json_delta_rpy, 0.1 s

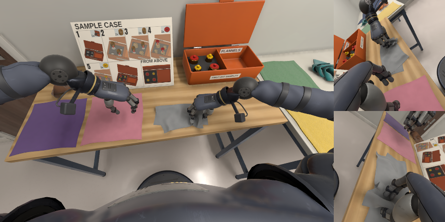R 385 -187 866, 1 6 -100, 27 96 6, 22, tips 15 28 124, 24 64 126, 6 66 125, -10 41 62, -22 40 56. L 399 110 962, 0 0 -100, -8 100 0, 41, tips 15 -19 125, 24 -75 126, 6 -75 126, -10 -40 66, -21 -39 60. Base. Head -8 58. Camera 118 -10 1376, 52 -7 -85, -14 -99 0

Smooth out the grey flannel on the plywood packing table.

{"right": {"position": {"x": -0.4, "y": -1.1, "z": 0.2}, "grip": 0.51, "index": {"index_x": -0.7, "index_y": 1.6, "index_z": -0.1}, "middle": {"middle_x": 0.0, "middle_y": 1.2, "middle_z": 0.3}, "little": {"little_x": -0.5, "little_y": -0.3, "little_z": 1.1}}, "left": {"grip": 0.43}}
